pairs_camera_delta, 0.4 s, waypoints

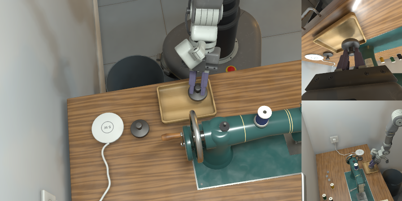R 130 -33 1074, -2 84 55, 97 14 -18, 20. Camera 1056, -10 -41 -91

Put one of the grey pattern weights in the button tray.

position x=+1 y=+5 z=+9 rotation rx=-0.2 ry=-0.1 rz=+0.2 grip=-20
